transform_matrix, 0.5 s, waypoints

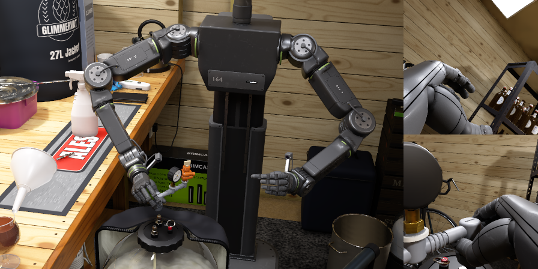R 537 -173 872, 39 66 -65, 87 -3 50, 5, tips 29 32 101, 20 48 104, 5 50 102, -8 36 47, -18 35 43. L 569 118 1018, 40 -90 16, -80 -43 -42, 48, tips 13 -9 104, 17 -70 105, 4 -70 105, -11 -70 102, -23 -72 92. Camera 1878 141 1762, -89 -13 -43, -16 99 3
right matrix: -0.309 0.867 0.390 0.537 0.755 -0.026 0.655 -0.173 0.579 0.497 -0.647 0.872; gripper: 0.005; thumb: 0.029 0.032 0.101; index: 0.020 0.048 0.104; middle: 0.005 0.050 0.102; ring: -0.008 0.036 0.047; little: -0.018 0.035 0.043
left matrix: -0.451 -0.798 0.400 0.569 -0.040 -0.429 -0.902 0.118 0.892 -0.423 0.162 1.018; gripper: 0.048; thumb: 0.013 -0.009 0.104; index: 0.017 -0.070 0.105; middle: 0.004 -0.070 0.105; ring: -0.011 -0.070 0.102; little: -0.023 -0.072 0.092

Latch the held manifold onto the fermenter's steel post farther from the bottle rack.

right matrix: -0.410 0.835 0.367 0.540 0.748 0.077 0.660 -0.171 0.523 0.545 -0.655 0.861; gripper: 0.000; thumb: 0.027 0.061 0.083; index: 0.017 0.034 0.097; middle: 0.005 0.044 0.100; ring: -0.009 0.035 0.047
left matrix: -0.451 -0.798 0.400 0.569 -0.040 -0.430 -0.902 0.118 0.892 -0.423 0.162 1.018; index: 0.018 -0.069 0.105
